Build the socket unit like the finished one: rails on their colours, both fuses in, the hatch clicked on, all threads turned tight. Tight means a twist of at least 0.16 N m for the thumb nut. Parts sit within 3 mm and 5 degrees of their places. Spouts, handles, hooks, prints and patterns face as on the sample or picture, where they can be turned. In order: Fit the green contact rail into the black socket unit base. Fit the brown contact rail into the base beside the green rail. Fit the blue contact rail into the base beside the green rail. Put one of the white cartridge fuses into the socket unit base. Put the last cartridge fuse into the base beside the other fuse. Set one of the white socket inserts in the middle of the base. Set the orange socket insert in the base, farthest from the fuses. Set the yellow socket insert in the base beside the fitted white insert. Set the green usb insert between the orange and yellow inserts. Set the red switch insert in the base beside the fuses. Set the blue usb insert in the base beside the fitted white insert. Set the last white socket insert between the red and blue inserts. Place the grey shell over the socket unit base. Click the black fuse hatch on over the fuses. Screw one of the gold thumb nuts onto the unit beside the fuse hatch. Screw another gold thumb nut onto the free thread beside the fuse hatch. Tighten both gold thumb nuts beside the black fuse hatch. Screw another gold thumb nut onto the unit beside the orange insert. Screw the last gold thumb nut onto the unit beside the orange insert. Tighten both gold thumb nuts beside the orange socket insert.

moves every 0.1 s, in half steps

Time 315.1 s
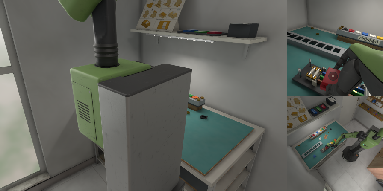C523 R478639552475589537569490571025t516519624i515573625m506545563r490543556e528609467

R503510548501516514500t501524494i503476493
R502514534499510508500
R501510518499506504500t501520496i503479495
Rt500512498i502487497m500500499
Rt500509499i502489498
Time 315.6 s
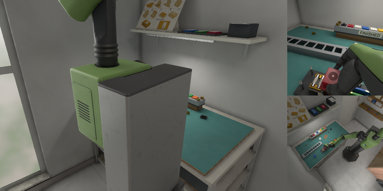C523 R477642560471588539576496565024t516520624i515573625m506545563r490543556e521609469

hold
hold
Rt500511498i501490498
hold
R502502498500502500500
R502506498498502500500
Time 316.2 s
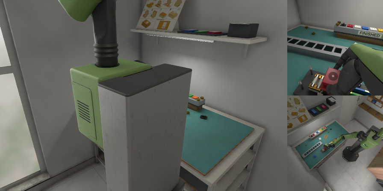C523 R478642560471587539576496564025t515519624i515573626m506545562r490543556e522609469

R500510498
R500510500
R500512500
R500512500500500502500
R500510500
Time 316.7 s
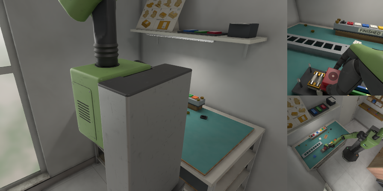C523 R478645560471588538577498564025t515519624i515573626m506545562r490543556e521610468

R500510500
R500510500500498500500
R500512500
R500510500498500500500
R500510500
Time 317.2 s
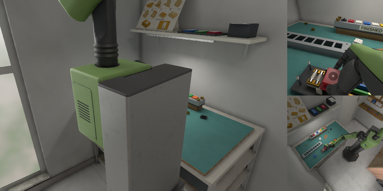C523 R478648560470588537576498565025t515519624i515573626m506545562r490543556e521611468

R500508500
hold
hold
hold
hold
hold
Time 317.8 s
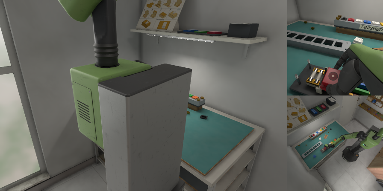C523 R478649560470588537576499565025t515519624i515573626m506545562r490543556e521611468

R498498498
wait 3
Rt500505499i500494499
Rt500499500i500499500
Rt500498500i500502500
Rt500497500i500503500
